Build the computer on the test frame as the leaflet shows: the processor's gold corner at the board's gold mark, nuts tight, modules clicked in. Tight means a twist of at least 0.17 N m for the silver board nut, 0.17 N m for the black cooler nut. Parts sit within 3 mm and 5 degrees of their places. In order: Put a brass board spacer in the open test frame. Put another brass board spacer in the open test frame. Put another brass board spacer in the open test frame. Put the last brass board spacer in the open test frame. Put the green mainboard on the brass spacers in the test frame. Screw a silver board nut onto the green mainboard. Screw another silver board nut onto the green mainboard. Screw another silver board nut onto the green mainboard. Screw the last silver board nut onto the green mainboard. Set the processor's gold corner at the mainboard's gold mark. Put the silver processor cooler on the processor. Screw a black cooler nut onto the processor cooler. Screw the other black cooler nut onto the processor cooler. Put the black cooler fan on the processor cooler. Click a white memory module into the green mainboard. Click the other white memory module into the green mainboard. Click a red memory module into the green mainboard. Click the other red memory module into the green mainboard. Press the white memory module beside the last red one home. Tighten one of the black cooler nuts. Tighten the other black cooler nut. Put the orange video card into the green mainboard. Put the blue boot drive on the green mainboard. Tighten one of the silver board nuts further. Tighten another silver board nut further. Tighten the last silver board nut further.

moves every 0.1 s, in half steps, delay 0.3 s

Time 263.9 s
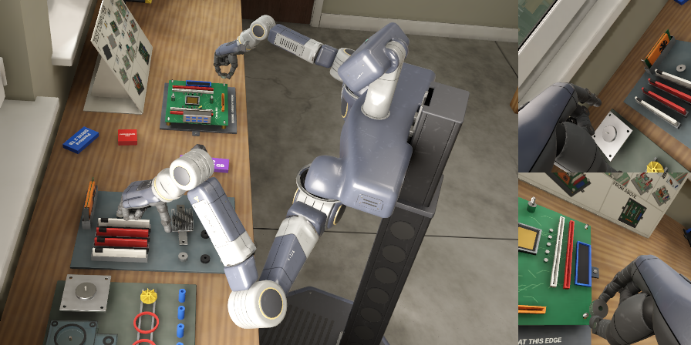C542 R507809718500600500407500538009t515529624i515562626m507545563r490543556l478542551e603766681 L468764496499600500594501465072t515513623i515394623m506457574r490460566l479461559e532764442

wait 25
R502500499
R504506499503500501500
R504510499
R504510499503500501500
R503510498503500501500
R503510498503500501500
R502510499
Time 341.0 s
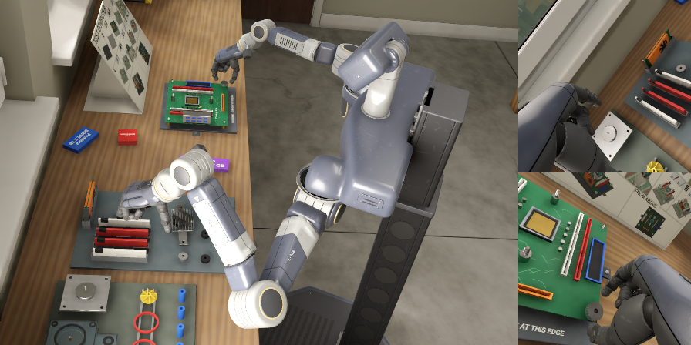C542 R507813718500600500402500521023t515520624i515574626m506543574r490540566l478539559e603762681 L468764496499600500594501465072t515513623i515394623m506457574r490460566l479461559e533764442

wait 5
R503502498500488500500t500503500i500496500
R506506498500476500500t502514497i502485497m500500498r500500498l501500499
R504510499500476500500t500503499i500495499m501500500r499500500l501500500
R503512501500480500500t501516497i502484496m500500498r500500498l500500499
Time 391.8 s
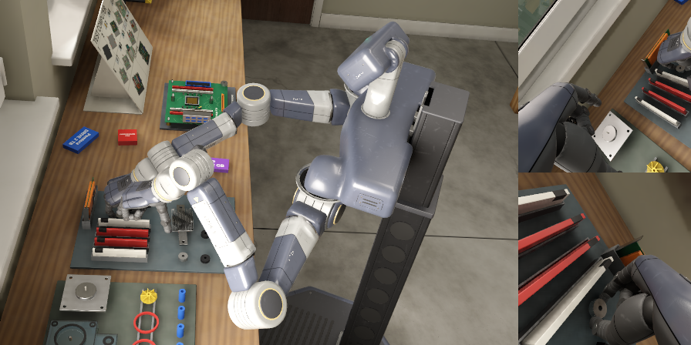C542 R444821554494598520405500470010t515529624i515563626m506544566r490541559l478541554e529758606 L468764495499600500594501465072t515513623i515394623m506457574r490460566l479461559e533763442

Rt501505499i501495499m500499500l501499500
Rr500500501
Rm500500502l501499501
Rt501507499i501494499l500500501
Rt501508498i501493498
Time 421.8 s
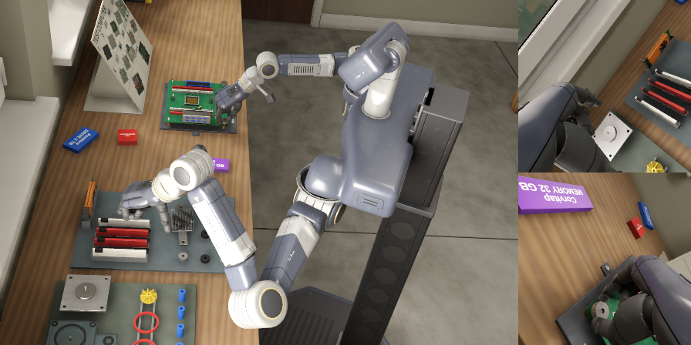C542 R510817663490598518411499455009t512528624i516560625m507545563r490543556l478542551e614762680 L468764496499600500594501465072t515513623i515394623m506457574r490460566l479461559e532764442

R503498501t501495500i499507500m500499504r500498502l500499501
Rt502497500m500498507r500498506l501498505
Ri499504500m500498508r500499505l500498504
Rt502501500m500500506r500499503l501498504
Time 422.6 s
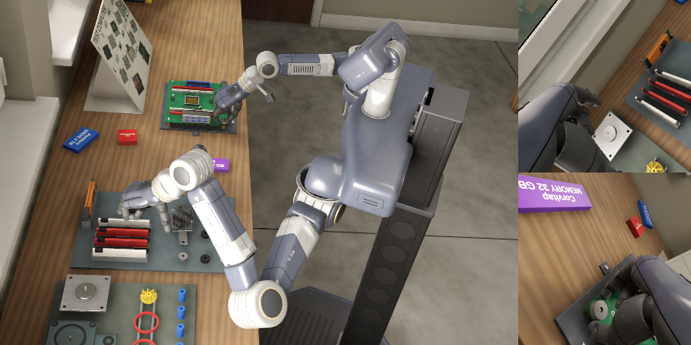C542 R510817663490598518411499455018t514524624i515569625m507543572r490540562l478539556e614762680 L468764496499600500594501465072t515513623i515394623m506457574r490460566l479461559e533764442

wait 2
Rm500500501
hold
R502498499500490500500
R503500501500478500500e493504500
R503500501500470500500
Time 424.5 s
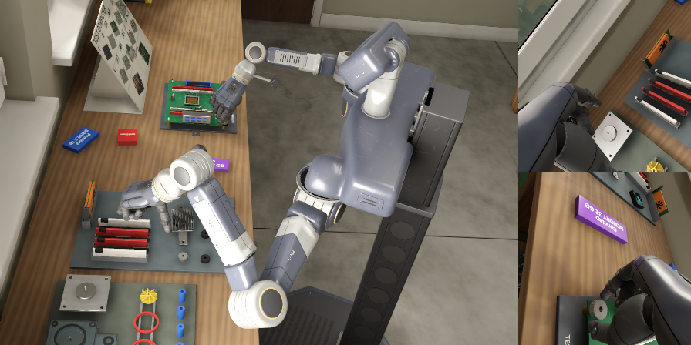C542 R510817664481598508457499410017t514524624i515569625m506543574r490540566l479539559e603768680 L468764496499600500594501465072t515513623i515394623m506457574r490460566l479461559e533764442

hold
hold
hold
hold
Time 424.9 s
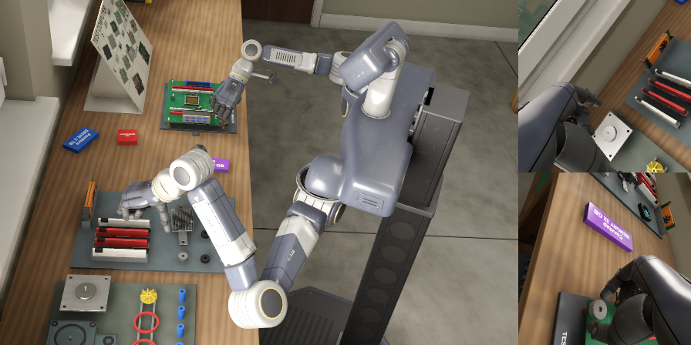C542 R510816664481598507463500407017t514524624i515569625m506543574r490540566l479539559e602768680 L468764496499600500594501465072t515513623i515394623m506457574r490460566l479461559e533764442

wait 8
R503500498t501505500i500496500
hold
R504500499t501505500i500496500
Rt500500499i500496500
Rt500499500i500496500
Ri500496500
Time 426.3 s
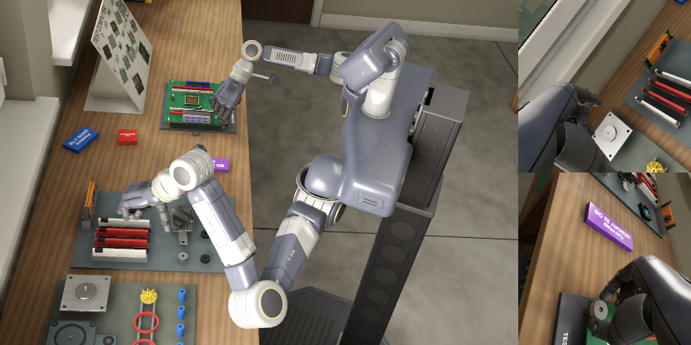C542 R510817664481598507463500407012t515527625i515566625m506543574r490540566l479539559e603768680 L468764496499600500594501465072t515513623i515394623m506457574r490460566l479461559e533764442

hold
Rt502516496i502485495m500500498r500500499l500500499
R500498500500506500500t504532488i506471486m500500497r500500497l500500497
R500498500500514500500t505542479i508461477m500500497
R502498499500516500500t506541480m500500497r500500497e511492502
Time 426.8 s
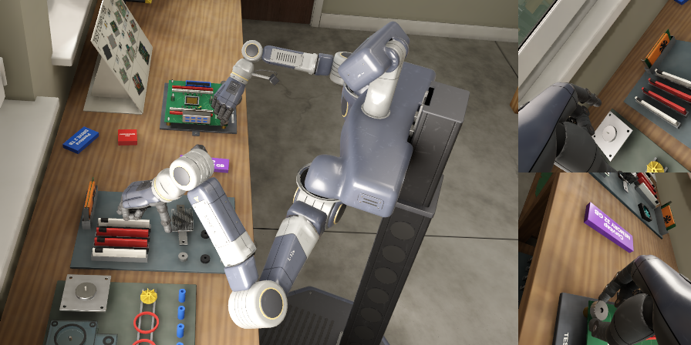C542 R510817663481598507463500407010t515527624i515562625m506543574r490540566l479539559e603768680 L468764496499600500594501465072t515513623i515394623m506457574r490460566l479461559e533764442

R502498499501516502500t507542479m500500497r500500497l501501497
R500496500501516502500i508462477m500500497
R500496500500516500500t509541479m500500497r500500497
Rt510541479m500500497r500500497l500500498
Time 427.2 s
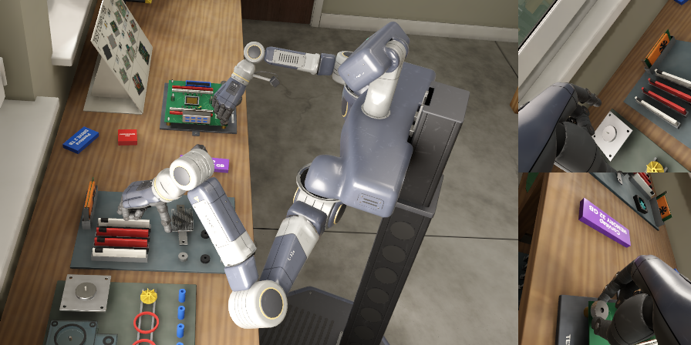C542 R510817663481598509453500411007t512529624i516560625m506543570r490540562l479539556e605768680 L468764496499600500594501465072t515513623i515394623m506457574r490460566l479461559e533764442

hold
Rt511541479m500500497r500501498l500500498
hold
hold
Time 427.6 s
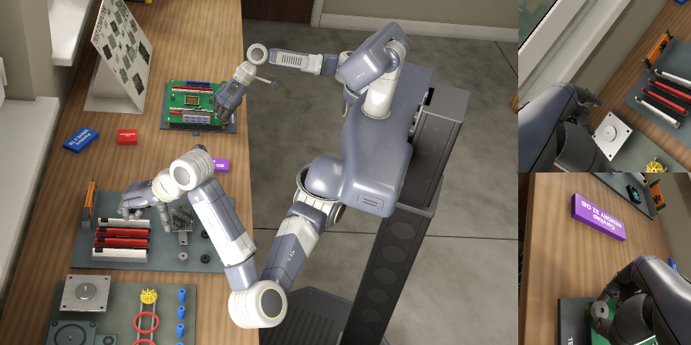C542 R510817663482598510448500415007t511530624i516560625m506544566r491540558l479540553e607768680 L468764496499600500594501465072t515513623i515394623m506457574r490460566l479461559e533764442

Rt512541479i508462478m500501498r499501499l500501499
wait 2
Rm500501499r500501499l500501499
R500498500501502502500
R500498500501508502500
R500496500500512500500t513542478i508463478r500501499
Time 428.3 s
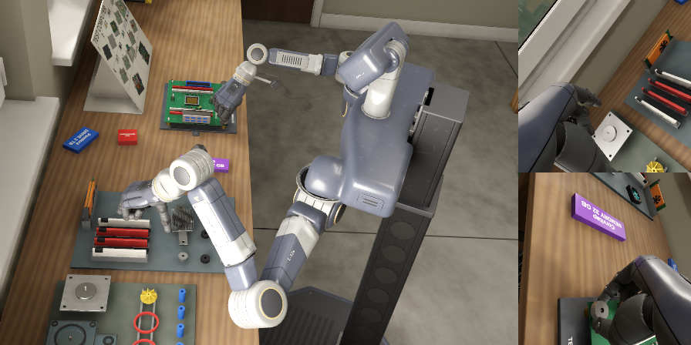C542 R510817663482598510448500415008t511529624i516560625m506545563r490542557l478541551e607768680 L468764496499600500594501465072t515513623i515394623m506457574r490460566l479461559e533764442

R500496500502512499500
R500498500502512499500
R500498500500512500500
R500498500500510500500
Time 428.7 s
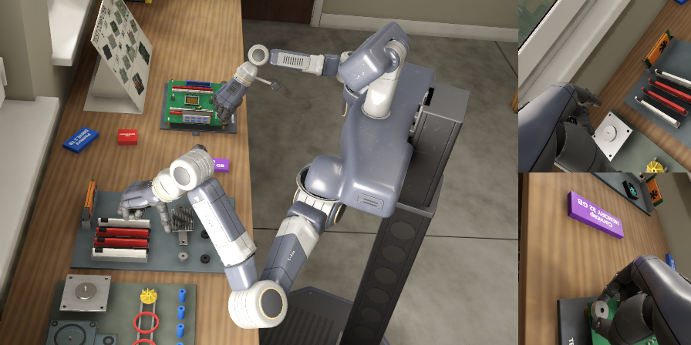C542 R510817663483598512442500418008t512529624i516560625m506545563r490543556l478542551e608767680 L468764496499600500594501465072t515513623i515394623m506457574r490460566l479461559e533764442

R502498499501508502500
hold
hold
hold
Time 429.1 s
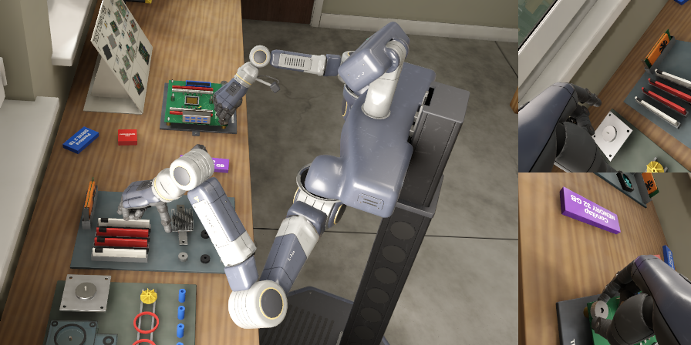C542 R510817663484598513437500422009t512529624i516560625m506545563r490543556l478542551e609767680 L468764496499600500594501465072t515513623i515394623m506457574r490460566l479461559e533764442

hold
Rt514542478i508463479
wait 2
R500498500500508500500
R500498500500514500500e504486502
R502498499500516500500
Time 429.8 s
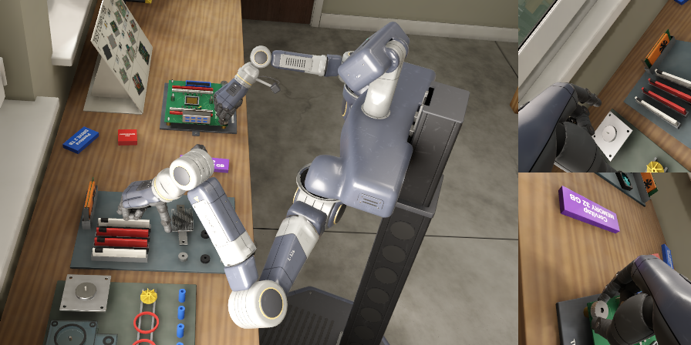C542 R510817663483598513437500422009t513529624i516560625m506545563r490543556l478542551e609767680 L468764496499600500594501465072t515513623i515394623m506457574r490460566l479461559e533764442

R502498499500518500500
R502498499500518500500
R502496499500516500500
R502496499500510500500t514543477
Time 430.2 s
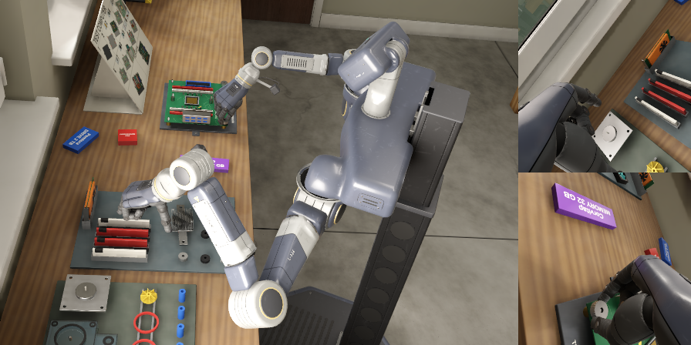C542 R510817663485598515430500428009t513529624i516560625m506545563r490543556l478542551e611765680 L468764496499600500594501465072t515513623i515394623m506457574r490460566l479461559e533764442

hold
hold
hold
hold
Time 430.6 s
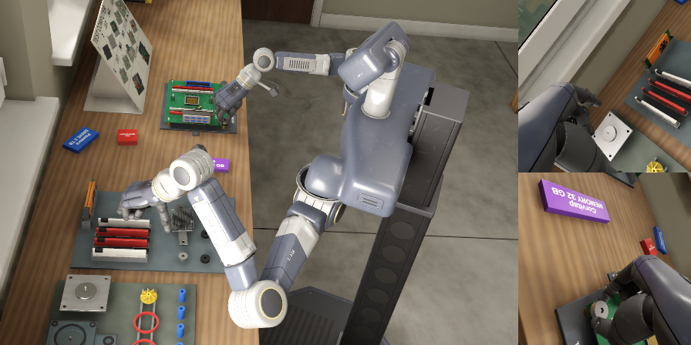C542 R510817663486598515424500434009t513529624i516560625m506545563r490543556l478542551e612764680 L468764496499600500594500465072t515513623i515394623m506457574r490460566l479461559e533764442

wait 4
Rt515543477i508464480
hold
hold
hold
R501496502501510502500
R503500512502518499500t493515492i507467479
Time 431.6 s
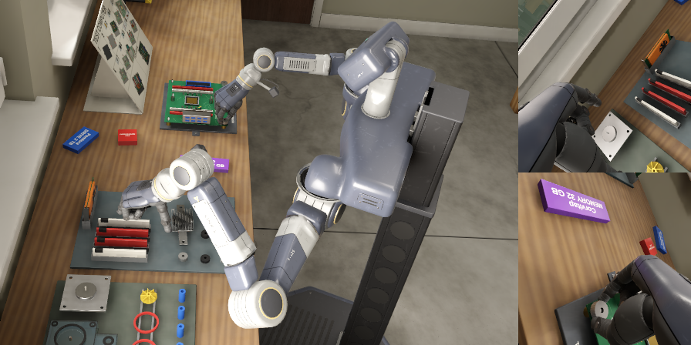C542 R510817663486598515425500434009t514529624i516560625m506545563r490543556l478542551e612764680 L468764496499600500594501465072t515513623i515394623m506457574r490460566l479461559e533764442

R508500516502518499500t491504500i506472482
R508500516503516501500
R508502516503512501500t492505498i506472482
R508502516502506499500
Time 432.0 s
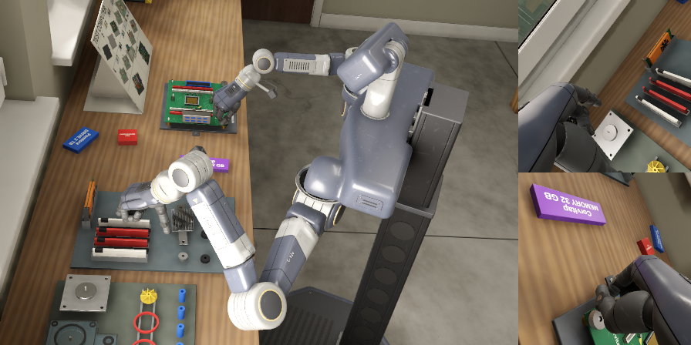C542 R509816661487598515420499440000t528562610i518548621m506545562r490543556l478542551e612763680 L468765495499600500594500465072t515513623i515394623m506457574r490460566l479461559e533764442

Ri506472481
R502500503500500500500t492504498i506472480
hold
Rt492504498i505475480
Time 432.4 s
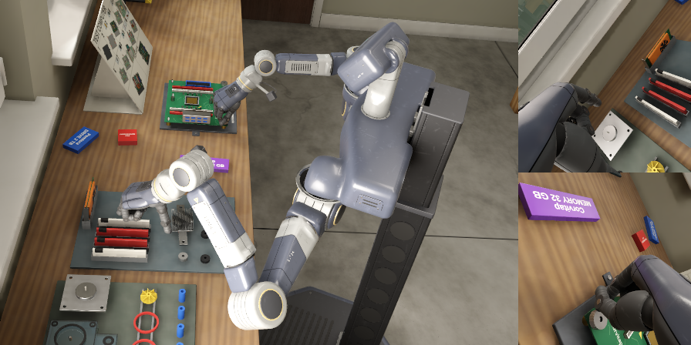C542 R509816661488598516417499445000t528562611i517549622m506545562r490543556l478542551e612763680 L468764495499600500594501465072t515513623i515394623m506457574r490460566l479461559e533764442

Rt493504499i505476481
Rt493503499i504477481
Rt493501500i503479483
Rt492495504i501486488m500501497r500501498l500501499
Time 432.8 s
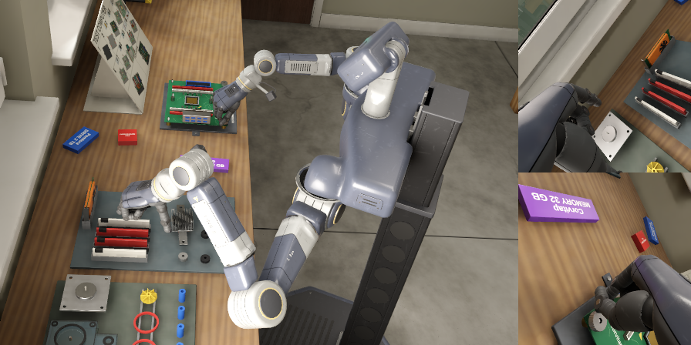C542 R509816661487598515417498445000t529562611i518546620m506545562r490543556l478542551e612763681 L468764496499600500594500465072t515513623i515394623m506457574r490460566l479461559e533764442

Rt494490507i500491492m500500498
R508492504t493485509i498499496m500499501r500499500l500499500
R507486503t489471514i494514502m500497507r500497505l501499503
R503482501t486461513i492531506m500498512r500497508l501497509
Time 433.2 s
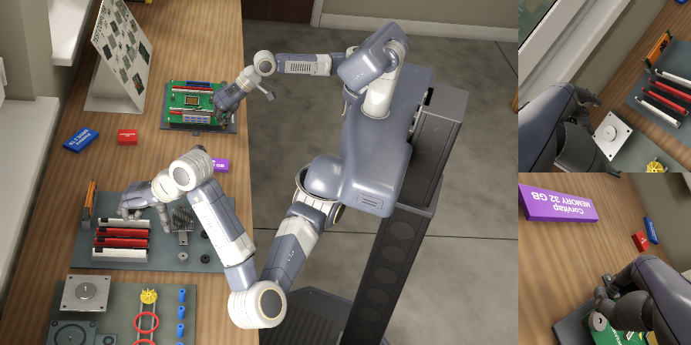C542 R509816661487598516417498445000t532560612i521546618m506546561r490544554l478543550e612763681 L468764496499600500594501465072t515513623i515394623m506457574r490460566l479461559e533764442

R501484502t490461510i493533506m500499508
R502490499t493477503
Rt496493500i497507501m500500502r500500502l500499502
R502498499t497500499i499500501m500500503r500500502l500500501
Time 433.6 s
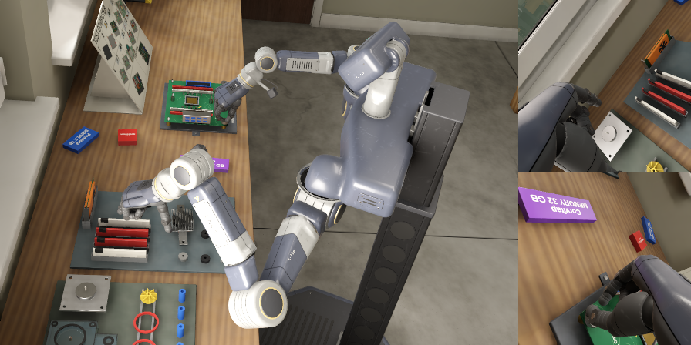C542 R509812661488598516417499445017t521524627i515571622m506543571r490540561l479539557e612761681 L468764496499600500594501465072t515513623i515394623m506457574r490460566l479461559e532764443

Ri499497501r500500502
Rt499501499i500497501r500500502
Rt499501499r500500502l501500501
Rt499501499i500498501
Rt499501499
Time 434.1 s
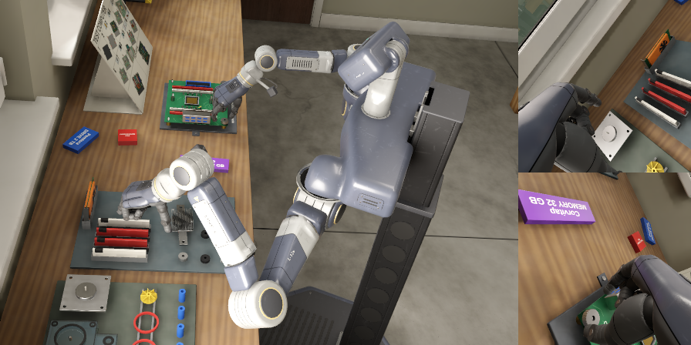C542 R509812661488598516417499445027t517518626i514576624m506543574r490540565l478539559e612761681 L468764496499600500594501465072t515513623i515394623m506457574r490460566l479461559e533764442

hold
R502500499i501499500
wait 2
Rt500501500i500499500
hold
R501500502500498500500t499504500i500498501
R503502505500488500500i500497501
R507504510500476500500i500496501e494512499
R508508512503470501500t500509498i501492498l500500499e494512499
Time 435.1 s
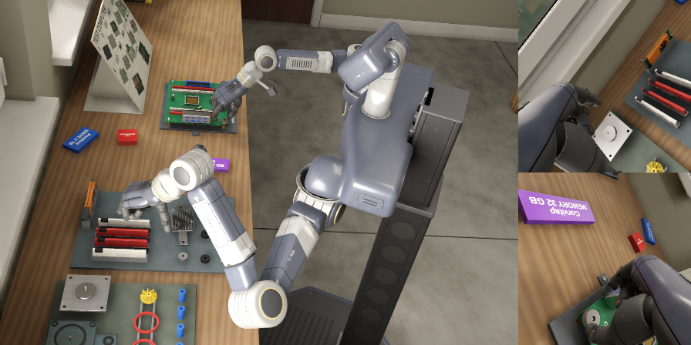C542 R509812661488598516417499445024t516520625i515574625m506543574r490540566l479539560e612761681 L468764496499600500594501465072t515513623i515394623m506457574r490460566l479461559e533764442

R506512508503470501500t500501500i500498500
R503516505502480499500
R501516502
R502510499l500500501
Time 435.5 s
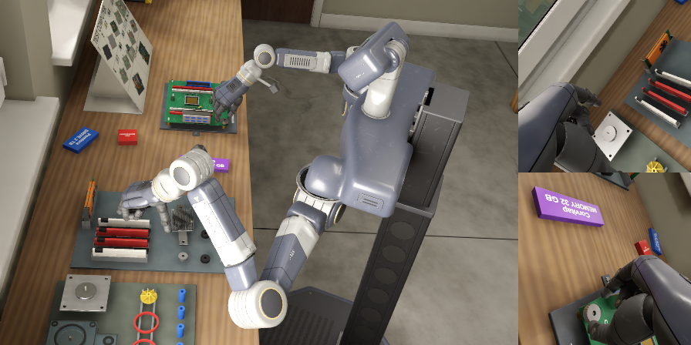C542 R510814663485598515428499430014t515526624i515568625m506543574r490540566l479539560e611765680 L468764496499600500594501465072t515513623i515394623m506457574r490460566l479461559e533764442

hold
hold
hold
hold
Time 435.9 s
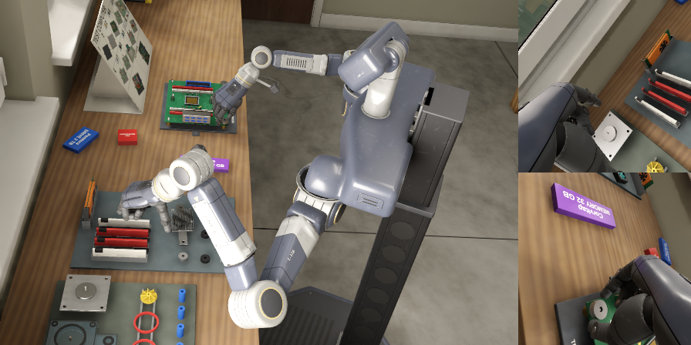C542 R510817664485598514432500426018t515524625i515571626m506543574r490540566l479539560e610766680 L468764496499600500594501465072t515513623i515394623m506457574r490460566l479461559e533764442

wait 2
Rt500503500i500496500
Rt500506500i500493500
Rt500506500i500493500
Rt500506500i500493500
Rt500500499i501493499
Rt501505498l500500499
Rt501512496i502488496m500500498r500500498l500500498
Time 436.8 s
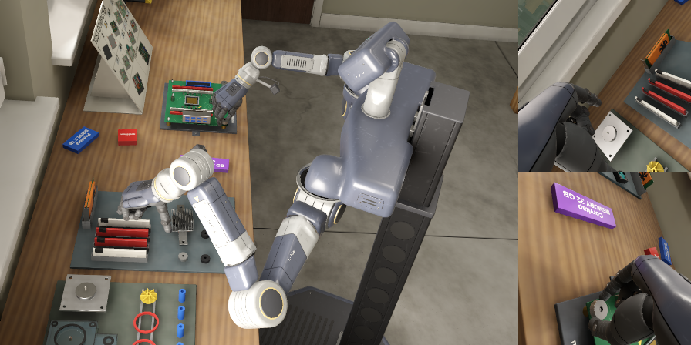C542 R510817664485598514432500426011t515528625i515565626m506543574r490540566l479539560e610766680 L468764496499600500594501465072t515513623i515394623m506457574r490460566l479461559e533764442

Rt502518495i503484494m500500497r500500497l501500497
Rt502515497i502487496m500500497
Rt501511498i501492498m500500497r500500497l501501497
Rt501509498m500500497r500500497
Rm500500497l500500498
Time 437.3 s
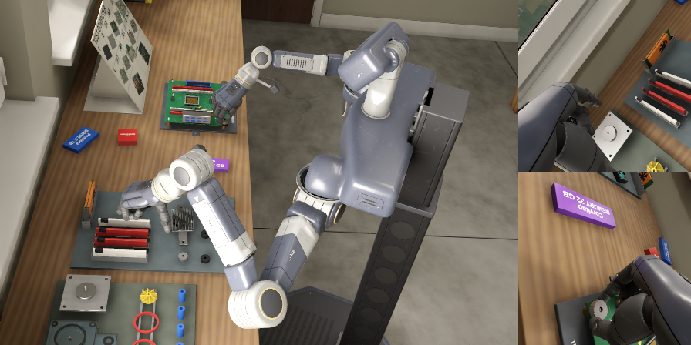C542 R510817664485598514432500426009t514528624i516562626m506543572r490540564l479539558e610766680 L468764496499600500594501465072t515513623i515394623m506457574r490460566l479461559e533764442

Rt502509498m500500497r500500497l500500498
Rm500500497l500500498
hold
Rm500500497r499501498l500501498
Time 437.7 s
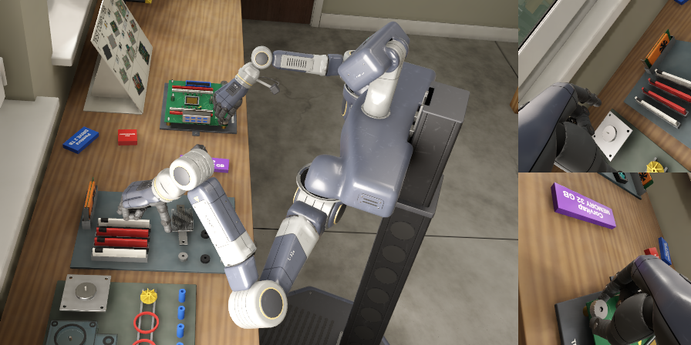C542 R510817664485598514432500426009t514529625i516563626m507543568r490540560l479540554e610766680 L468764496499600500594501465072t515513623i515394623m506457574r490460566l479461559e533764442

hold
hold
Rm500501499r500502499l500501499
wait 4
Rt501514496i502486496m500500501r500500501l500500501
Rt500499500i500501500m500500502r500499502
Rt499495500i501505500m500500503l500499502
Rt495496500i505504500m500500503r500499502
Rt489500500i510500500r500500502l501499502
Rt486505500i513495500m500500502r500500502
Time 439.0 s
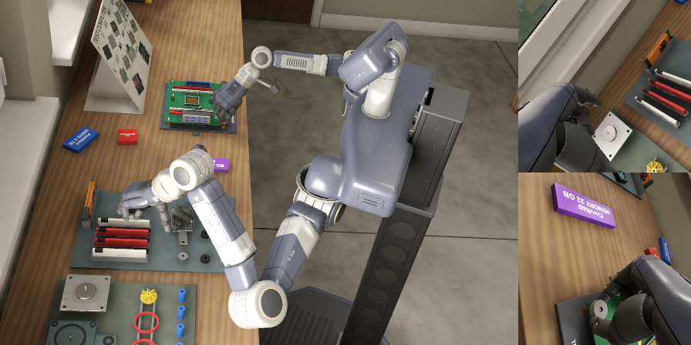C542 R510817664485598514432500426011t514528625i516563626m507544565r490542558l478542552e610766680 L468764496499600500594501465072t515513623i515394623m506457574r490460566l479461559e533764442

Rt488507500i511493500m500500502r500500502l501500502
Rt497510500i504491499
Rt507514499i496487497r500500501
Rt514517498i491483495m500500501r500500501
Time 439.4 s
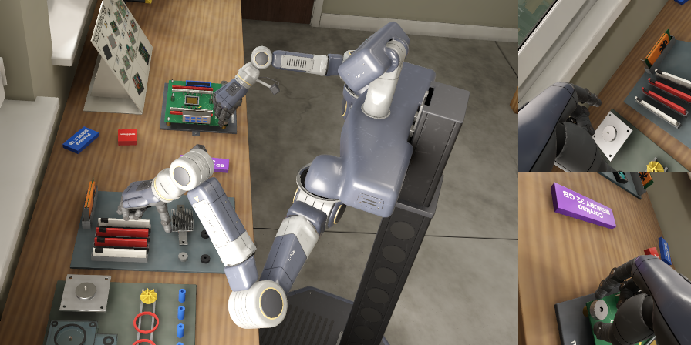C542 R510817664485598514432500426011t502527625i528563626m507544568r490541560l479540554e610766680 L468764496499600500594501465072t515513623i515394623m506457574r490460566l479461559e533764442

Rt516510499i493487496
Ri493488495l500500501
Rt515510498m500500501r500500501
Rt516511497i493487494
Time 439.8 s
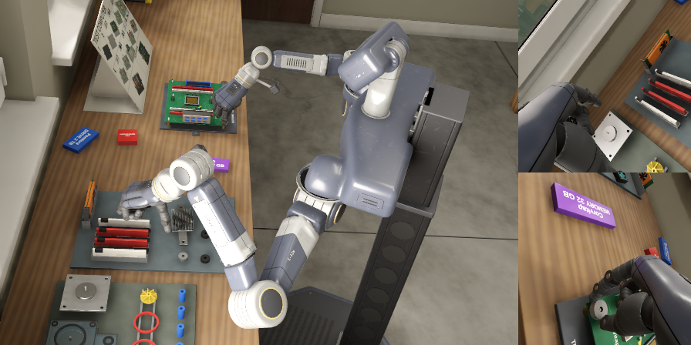C542 R510817664485598514432500426000t502536625i528556626m507544569r490541562l479541556e610766680 L468764496499600500594501465072t515513623i515394623m506457574r490460566l479461559e533764442

Rt516513496i493487493
Rt517514495
Rt518515495i494486493
Rt517515495i497485494
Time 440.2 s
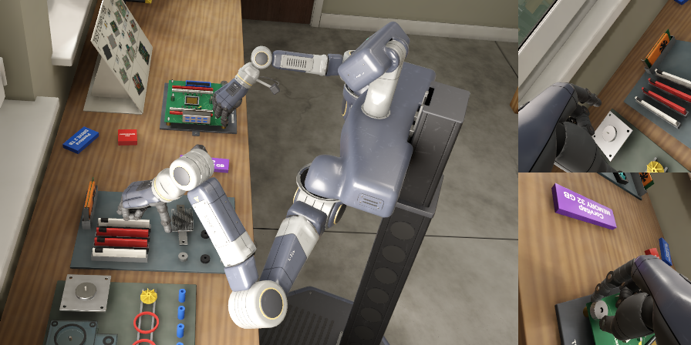C542 R510817663485598514433500426002t502534624i525558626m507544570r490541563l478541557e610766680 L468764496499600500594501465072t515513623i515394623m506457574r490460566l479461559e533764442

hold
Rt511495501i497504501
Rt511492502i497506501
Rt511491502i497508501
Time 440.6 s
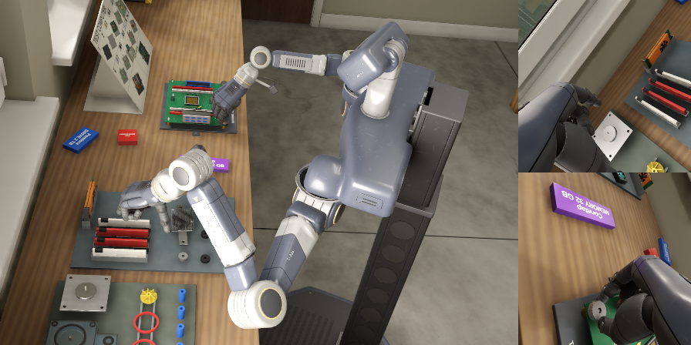C542 R509817664484598514433500426003t505533623i518559625m507544570r490541563l478541557e610766680 L468764496499600500594500465072t515513623i515394623m506457574r490460566l479461559e533764442

R506500498500500500500t504495501i502505500
Rt492499500i508501500
Rt486504500i514496500
Rt485508500i514493500
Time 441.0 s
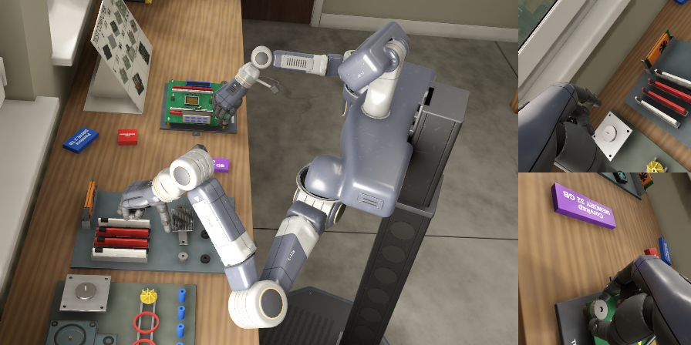C542 R510817664484598514433500426016t515525625i515566626m507544570r490541563l478541557e610766680 L469764496499600500594501465072t515513623i515394623m506457574r490460566l479461559e533764442

Rt492509499i508491499
Rt503513499i499488498
Rt512516498i492484495
Rt514516497i491483494
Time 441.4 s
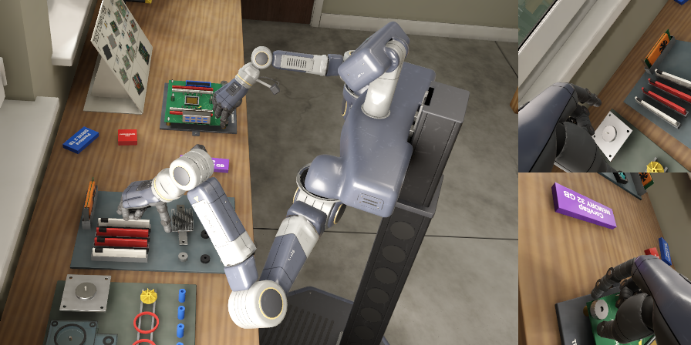C542 R510817664485598514433500426007t499530625i531561626m507544570r490541563l478541557e610767680 L468764496499600500594500465072t515513623i515394623m506457574r490460566l479461559e533764442

Rt515510499i493488495
Ri493488495
Rt516510497i493488494
Rt516512497i493487494
Rt517513496i493487494
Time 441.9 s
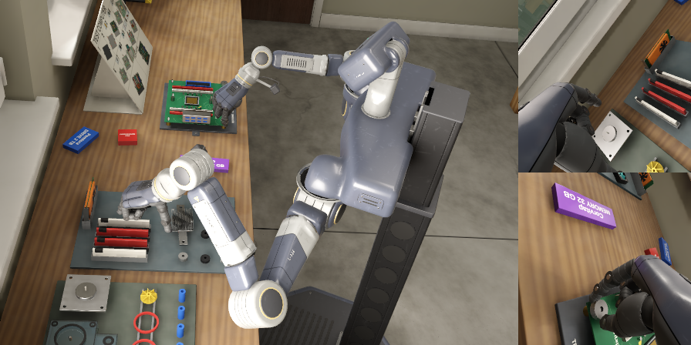C542 R510817664485598514433500426000t502535625i528556626m507544570r490541563l478541557e610766680 L468764496499600500594501465072t515513623i515394623m506457574r490460566l479461559e533764442

Rt518514496
Rt519515495i495486494
hold
hold
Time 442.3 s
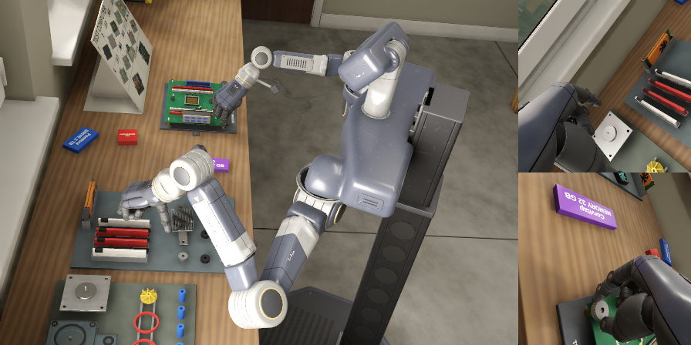C542 R510817663485598513433500426003t501533624i522558626m507544570r490541563l478541557e610767680 L468764496499600500594501465072t515513623i515394623m506457574r490460566l479461559e533764442

Rt511509497i500490496
Rt511499500i498501499
Rt511491501i497508500
Rt511492502
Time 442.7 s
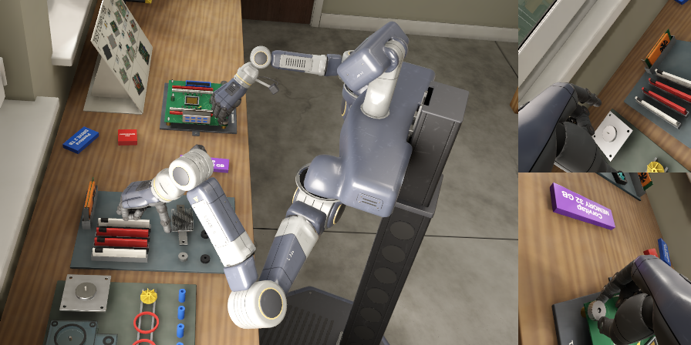C542 R509817663484598514433499426004t505533623i518559626m507544570r490541563l478541557e610767680 L468764496499600500594500465072t515513623i515394623m506457574r490460566l479461559e533764442

Rt507495501
Rt501498500i500502500
Rt499499500
Rt500501500
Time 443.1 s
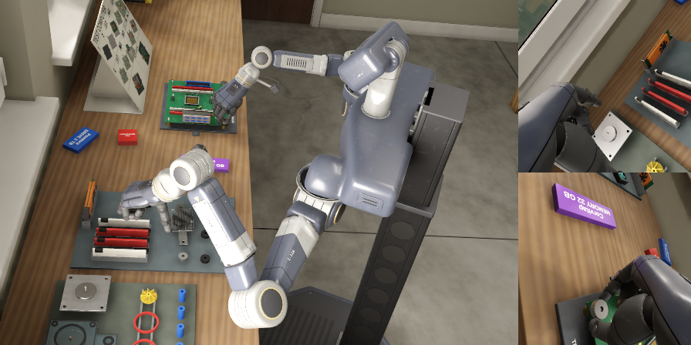C542 R510817664484598514433500426016t515525625i515566626m507544570r490541563l478541557e610767680 L469764496499600500594501465072t515513623i515394623m506457574r490460566l479461559e533764442

Rt500501500m500500502r500499501l500499501
Rt500501500i500501500m500499504r500500502l500499503
hold
Rt500505500i500495500r500499502
hold
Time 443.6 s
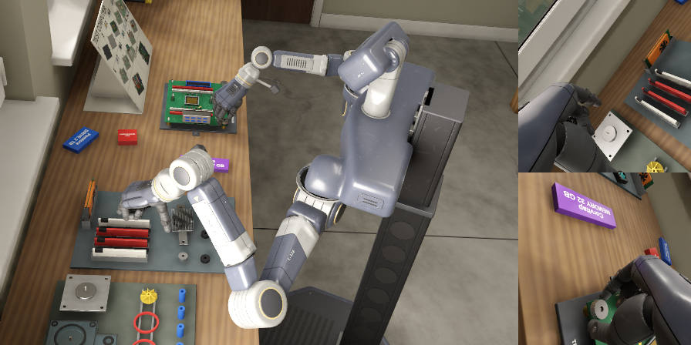C542 R510817664485598514433500426016t515525624i515567625m507544571r490541563l478540557e610766680 L468764496499600500594501465072t515513623i515394623m506457574r490460566l479461559e533764442

Rt500505500
Rt500499500i501494500
Rt501518495i503482494m499500499r500500499l501500499
Rt504537483i507464481m500500497r500500497l501500497
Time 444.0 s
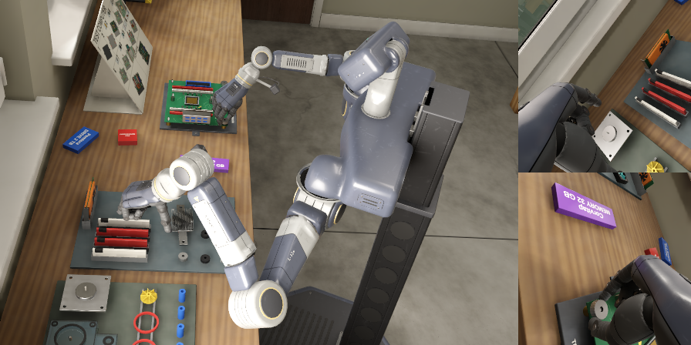C542 R510817664485598514433500426011t515528625i515564626m507543574r490540566l478539559e610766680 L468764496499600500594501465072t515513623i515394623m506457574r490460566l479461559e533764442

Rt508552468i511453465
Ri511454466m500500497r500500497
Rt509551468i511454466m500500497r500500497l500500498
Rt509549469m500500497l500500498
Ri511451467m500500497r500500497l500501498
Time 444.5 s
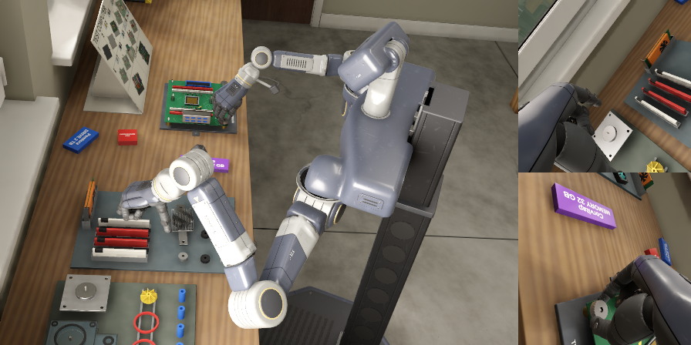C542 R510817664485598514433500426007t514530624i516561625m507543572r490540563l479540557e610767680 L468764496499600500594501465072t515513623i515394623m506457574r490460566l479461559e533764442

Rm500500497r500500497l501501498
hold
R501498497m500500497r500501498l500501498
hold
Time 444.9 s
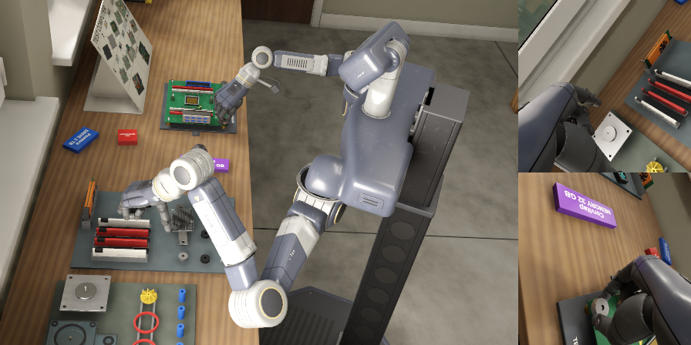C542 R511817664485598514433500426006t514533623i516563625m507544567r491540559l479540554e611767680 L468764496499600500594501465072t515513623i515394623m506457574r490460566l479461559e532764442

Rm500500497r499501498l500500498
Rm500501498r499501499l500501498
R501498497
R501498497500500500500
Rm500501499r500502499
hold
R502498499
